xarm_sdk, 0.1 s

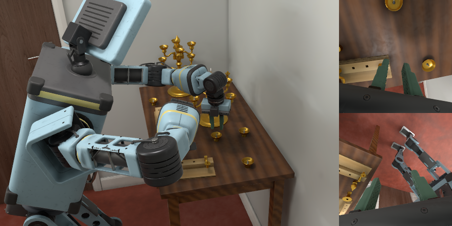R 333 -147 253, -25 20 -95, -72 -70 4, 60. L 577 142 166, 3 6 -100, 90 -44 0, 26. Base. Camera 249 -1234 1055, 9 86 -50, 99 -14 -8
right.set_servo_cartesian([332.9, -146.5, 253.3, 177.5, 18.4, -46.6])
right.set_gripper_position(462)
left.set_servo_cartesian([577.4, 142.1, 166.3, 179.9, -4.2, 64.2])
left.set_gripper_position(202)
base.move(0.0, 0.0, 0.0)

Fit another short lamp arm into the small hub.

left.set_servo_cartesian([540.1, 110.3, 131.3, 180.2, -3.7, 76.5])
